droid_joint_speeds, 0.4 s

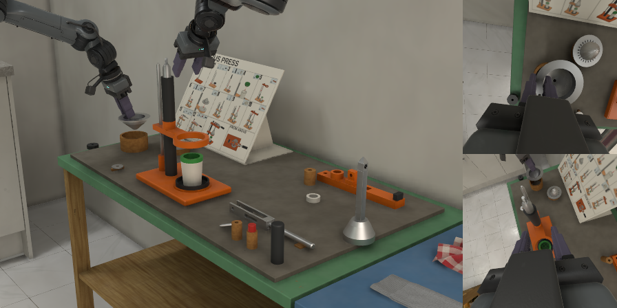R joints 61 44 -85 117 -44 -12 64, 389 -7 1111, 8 65 -76, 99 -12 0, 45. L joints 1 50 -23 86 -41 -33 69, 439 419 893, 34 -3 -94, -5 -100 1, 18. Torso joints 642. Base. Camera -523 -1416 1467, 56 76 -33, 80 -60 -1

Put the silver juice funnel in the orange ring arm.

[-0.08, 0.60, 0.03, 0.19, 0.10, -0.23, 0.29, 0.52, 0.42, -0.08, -0.16, 0.03, -0.59, 0.46, -0.40, 0.99, 0.000, 0.000, 0.000, 0.000]
